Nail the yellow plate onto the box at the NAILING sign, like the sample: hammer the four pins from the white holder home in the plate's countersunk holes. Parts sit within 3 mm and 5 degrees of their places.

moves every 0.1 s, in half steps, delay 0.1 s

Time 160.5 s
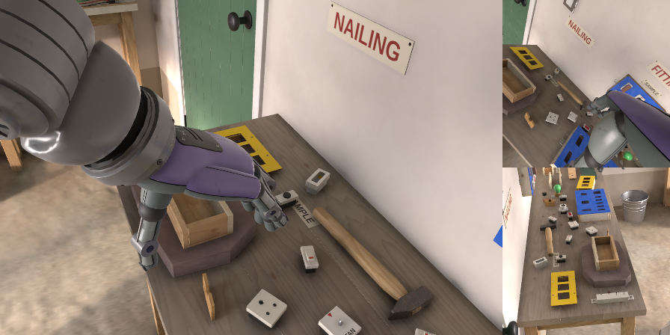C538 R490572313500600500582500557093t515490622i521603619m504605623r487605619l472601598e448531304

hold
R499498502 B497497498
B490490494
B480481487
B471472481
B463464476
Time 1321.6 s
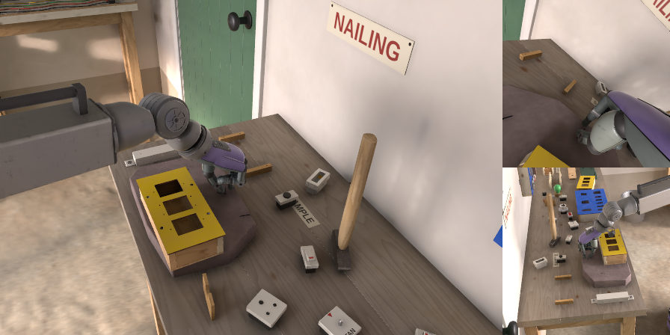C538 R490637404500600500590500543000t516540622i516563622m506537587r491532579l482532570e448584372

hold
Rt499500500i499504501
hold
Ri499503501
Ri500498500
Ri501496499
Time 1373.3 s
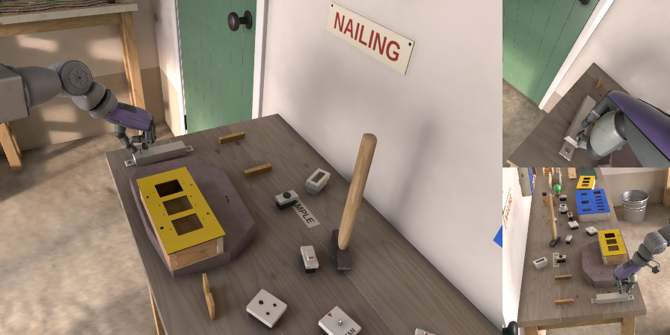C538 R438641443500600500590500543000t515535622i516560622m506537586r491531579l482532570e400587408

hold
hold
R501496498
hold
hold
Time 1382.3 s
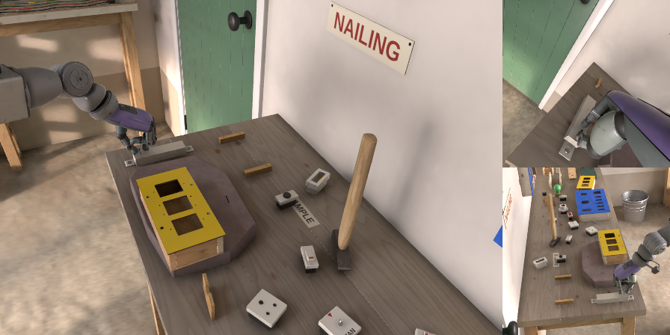C538 R439642443500600500590500543000t515535622i516560622m507536587r491532578l482532570e400588408

R498458499
R500446500
R501438498
R499440497
R499450497
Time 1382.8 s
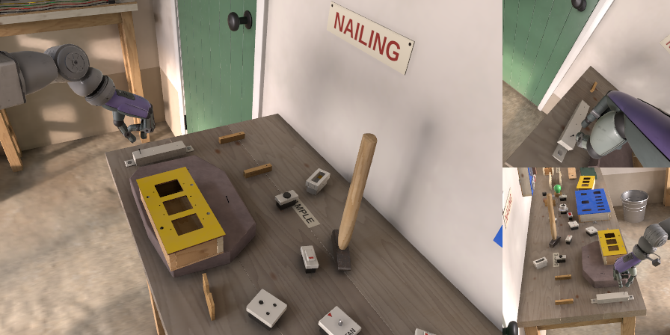C538 R439632443500600500590499543000t515535622i516560622m507536587r491532578l482532570e400579407

R498464499
R499480497
hold
hold
hold
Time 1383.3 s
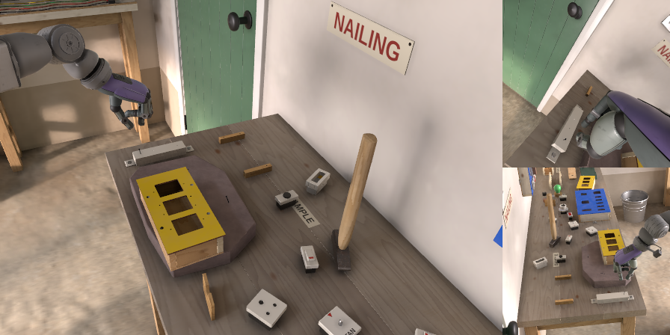C538 R439624443500600500590500543000t515535622i516560622m507536587r491532578l482532570e399573407

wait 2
Rt500495501i499507501
Rt499482503i498521501
Rt500468502i499534499
Rt500465500i500535496
Rt501471497i501524495
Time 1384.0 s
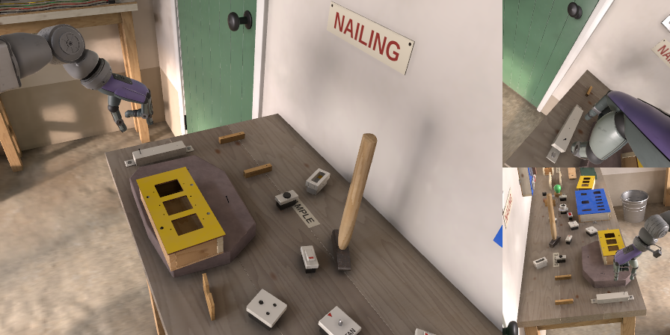C538 R439624443500600500590500543033t515513625i515586623m507536587r491532578l482532570e400573407

Rt500483497
hold
hold
R500500500493500496500t500501500i500498501
R499500502485498490500t500505500i500495502
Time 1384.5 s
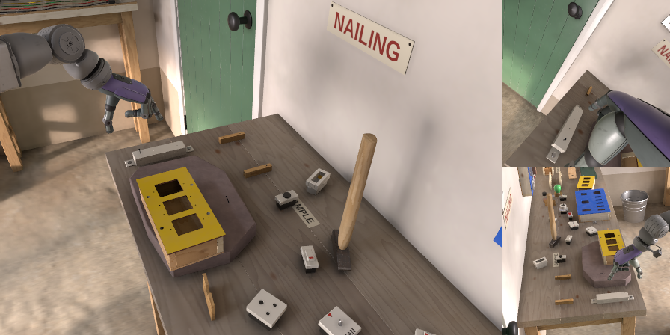C538 R439624443500600500590500543064t515491622i515603619m507536587r491532578l482532570e400573407

R496502502477496485500t500509500i500492502
R496502502470494480500t500511500i500491502
R496502502467494478500t500510498i499491500
R498502503467494478500t500511492i499492496
R496504502467494478500t500511487i500491491
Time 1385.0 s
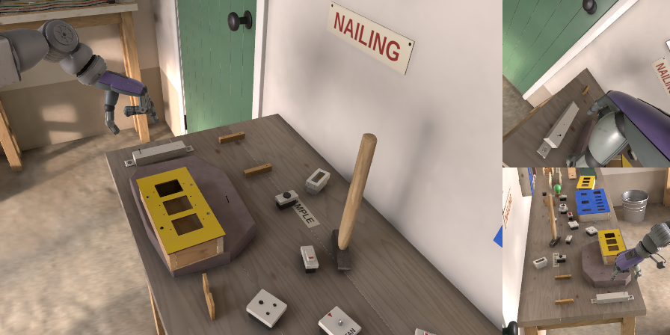C538 R439625443516596478588497547045t515504621i515591621m507536587r491532578l482532570e395575416

R496506502467494478500t501509488i501490487
R496504502467494478500t501509491i502490488
R496504502467494478500t501509494i501490492
R496506502467494478500t501510496i501490497
R497510501467496478500t501510497i501491499
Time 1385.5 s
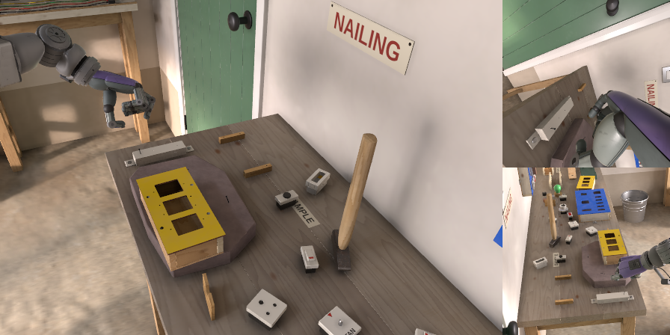C538 R438626443534581453585495553021t516520606i516576606m507536587r491532578l482532570e388581426

R498512499468496479500t501511499i501490500
R499516497468494479500t501509500i502490499
R501520496467494478500t501507500i501495499
R502522494467494478500t500505500i501495499
R502522494467494478500t499495499i500497499
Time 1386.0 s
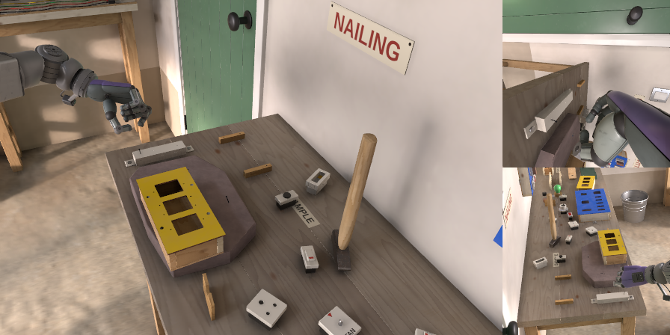C538 R439629442550557435581495558001t518533604i519563605m507536587r491532578l482532570e383592434

R502524494468494479500t500501497i501491496m500499497r500499496l501499498
R502528494472494481500t500498500i500499500m499500500r500499500l500500501
R502532494478496486500t500502501m500500501l500500501
R501532496487498491500t500502501r500500501
R499528497
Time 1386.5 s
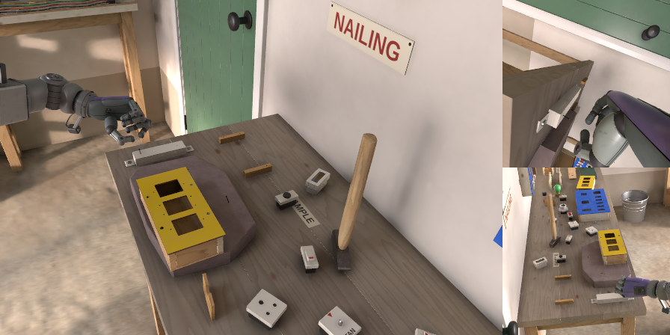C538 R440636441560532427578497563000t517533604i519559604m506536587r492531578l482532571e379608437

hold
R501504498
hold
hold
R499498497
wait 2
R499502497
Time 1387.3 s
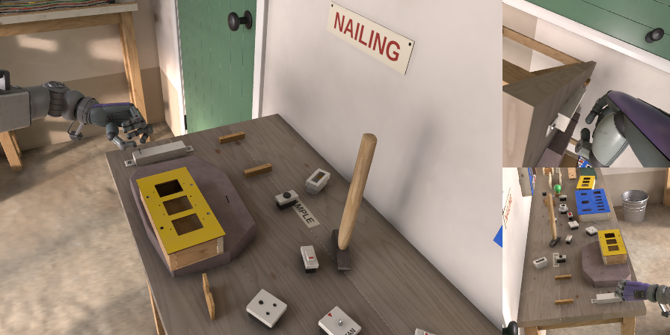C538 R440639441560531426578498563000t518535604i519560604m507536587r492531578l482532571e379612437

R499508497
R501514498
R501514498
R501514498
R499510497
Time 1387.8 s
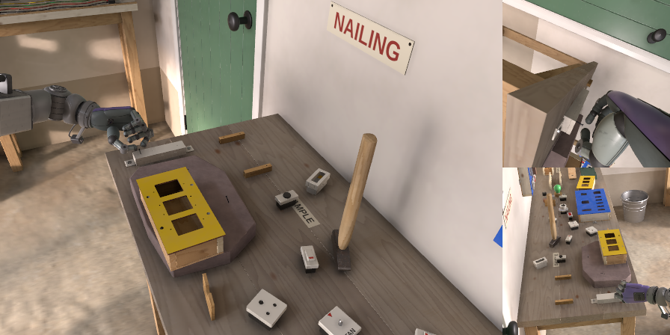C538 R440642441560531426578497563000t518535604i519560604m507536587r492531578l482532571e379615437

R499506497
hold
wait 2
R500498500
hold
hold
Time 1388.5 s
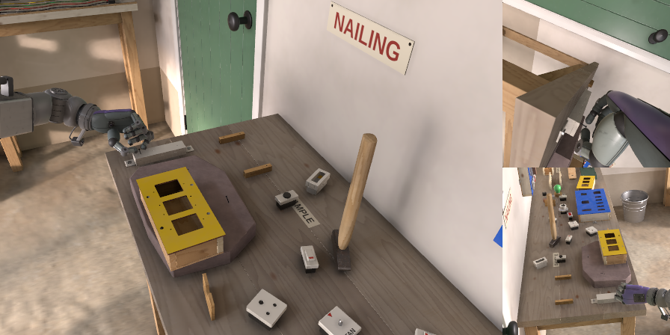C538 R440643441560531426578497563000t518535604i519560604m507536587r492531578l482532571e379616437

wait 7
R499500497
R499504497e500506500
R499506497e497510501
hold
hold
hold
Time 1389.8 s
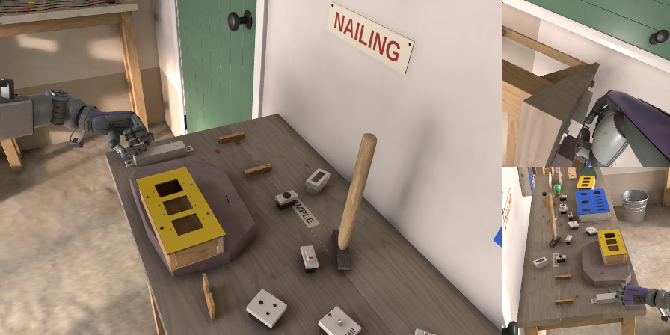C538 R440644441560531426578498563000t518535604i519560604m507536587r492531578l482532571e379618437

hold
R501500498
Rt500504500i500496499
Rt500505500i501495499
hold
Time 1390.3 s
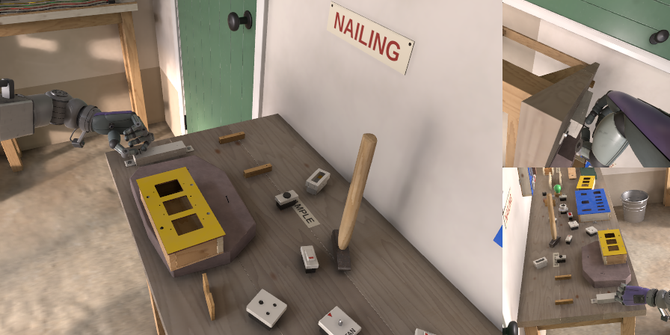C538 R440644441560531426578498563000t518537604i519558604m507536587r492531578l482532571e379617438

Ri501496499
Rt500502500
hold
Rt500502500
Rt500502500
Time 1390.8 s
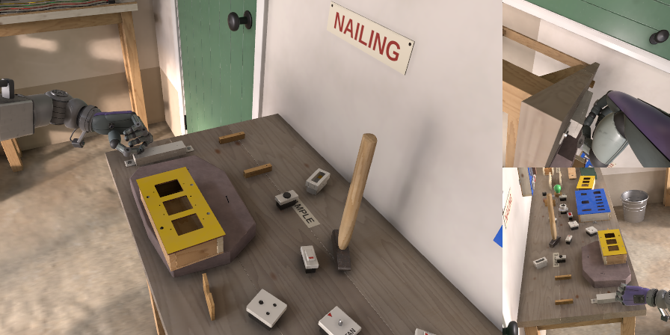C538 R440644441560531426578498563000t517541604i520553603m507536587r492531578l482532571e379617437

Rt500502500
Rt500501500
Rt500500498i500497498m500500499r500500499l501500499
Rt501501497i501496497m500499496r500499496l501500497
Rm500498496l502499496
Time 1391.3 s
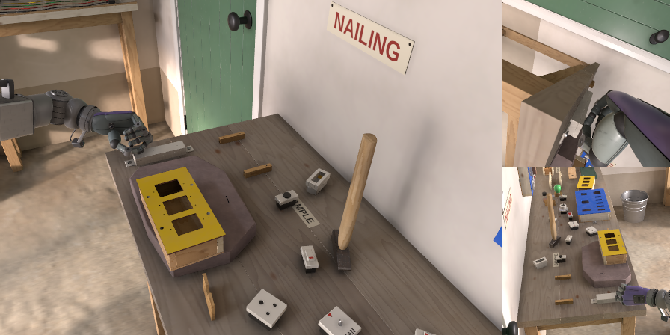C538 R440644441560531426578498563000t517542603i520552602m507536587r492531578l482532570e379617438

Rm500498496r500499496
Rt500503499i500497498m500498496r500499496l501499496
Ri500496498m500498496r500499496
Rt500504498m500499496r500499496l501500496
Rt501505497i501496497m500499496r500499496l501500496
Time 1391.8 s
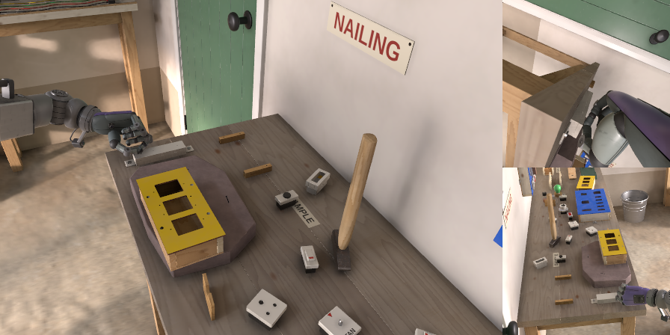C538 R440644441560531426578498563000t518541603i520551601m507533580r492529572l483531564e380617438

Rm500499496r500499496l501500496
Rm500499496r500499496l501500497
Ri499496498m500499496r500499496l501500497
Rm500500497r500500496
Rm500500497l500500498
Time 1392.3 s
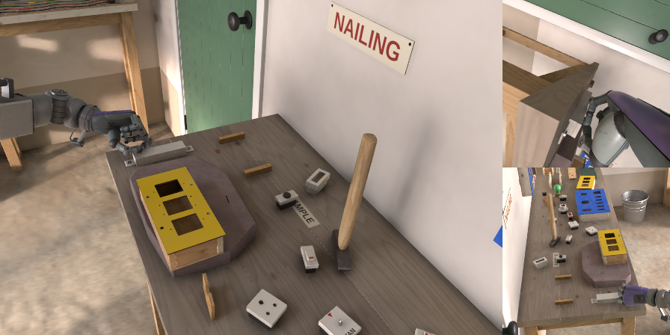C538 R440644441560531426578497563000t517542603i523550601m507532573r492528566l483530558e380617438

Rt501501500i498500500
Rt500501500i498501500m500501500r499501499l501500502
R499498497m500501503r499501502l501501504e500500500
R499488497t500501499m500501504r499501503l501501505e500490500
R499478497m500501504r500501503l500500505e499480502
R501474498m500501503e500476500
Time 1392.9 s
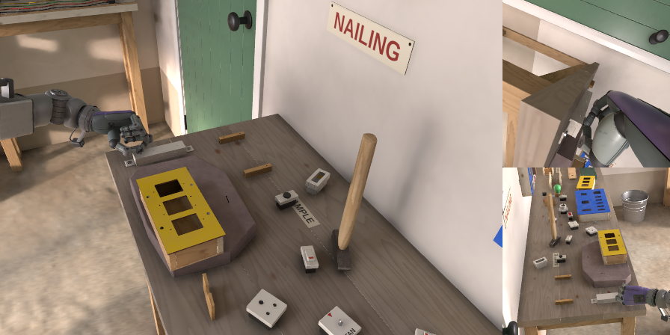C538 R440644441560531426578497563000t517541604i520552602m507533574r492529568l483531560e379617437

R501482498m500501502
hold
Rm500500501l501501501
hold
Rr499500500
